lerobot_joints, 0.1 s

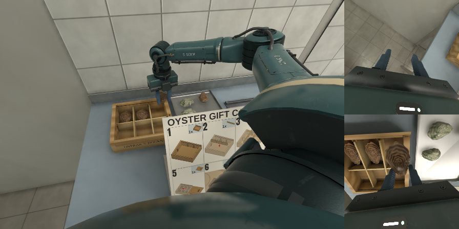R joints 84 58 -98 82 -91 78 44, 505 -380 126, -1 -1 -100, -34 -94 1, 36. L joints 93 62 -103 125 -126 62 64, 483 219 204, 57 -10 -82, -16 -99 1, 56. Torso joints 496. Base. Head -42 46. Camera 90 -54 575, 52 -47 -72, -67 -74 0
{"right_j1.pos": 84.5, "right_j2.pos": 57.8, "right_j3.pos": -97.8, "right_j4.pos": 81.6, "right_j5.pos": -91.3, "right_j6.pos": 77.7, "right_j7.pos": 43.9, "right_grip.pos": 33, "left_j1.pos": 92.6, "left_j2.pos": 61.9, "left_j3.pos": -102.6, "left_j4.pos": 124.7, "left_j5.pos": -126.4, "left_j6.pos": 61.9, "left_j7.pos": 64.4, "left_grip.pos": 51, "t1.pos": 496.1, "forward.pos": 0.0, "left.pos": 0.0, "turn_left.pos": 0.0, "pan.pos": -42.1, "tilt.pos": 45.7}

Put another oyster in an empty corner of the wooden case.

{"right_j1.pos": 83.4, "right_j2.pos": 54.3, "right_j3.pos": -97.6, "right_j4.pos": 79.6, "right_j5.pos": -91.6, "right_j6.pos": 77.0, "right_j7.pos": 54.0, "right_grip.pos": 0, "left_j1.pos": 92.6, "left_j2.pos": 62.0, "left_j3.pos": -102.6, "left_j4.pos": 124.7, "left_j5.pos": -126.4, "left_j6.pos": 61.9, "left_j7.pos": 64.4, "left_grip.pos": 51, "t1.pos": 496.1, "forward.pos": -0.2, "left.pos": 0.1, "turn_left.pos": 0.0, "pan.pos": -42.0, "tilt.pos": 45.7}
